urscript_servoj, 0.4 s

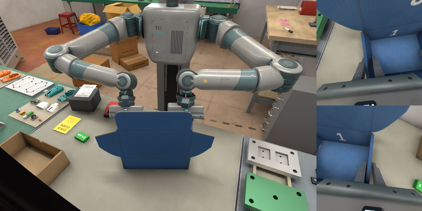R joints 83 31 -95 114 -132 77 -102, 663 -79 20, 54 10 -84, 18 -98 0, 22. L joints 82 34 -88 115 61 -91 92, 622 145 35, 37 7 -93, 19 -98 1, 24. Torso joints 610. Base. Camera 1077 147 595, -76 -17 -63, -21 98 -1
servoj([1.4409, 0.5411, -1.6526, 1.9842, -2.3048, 1.3357, -1.7755]) # right
rq_move(211) # right
servoj([1.4376, 0.6018, -1.5397, 2.0152, 1.0662, -1.5832, 1.6015]) # left
rq_move(207) # left
set_torso([0.610])
set_base([0.000, 0.000, 0.0000])

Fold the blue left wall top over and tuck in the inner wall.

servoj([1.4571, 0.5250, -1.6436, 1.9479, -2.2228, 1.3397, -1.8062]) # right
rq_move(203) # right
servoj([1.4427, 0.6083, -1.6107, 2.1497, 0.8720, -1.6222, 1.7222]) # left
rq_move(233) # left
set_torso([0.609])
set_base([0.000, 0.000, 0.0004])
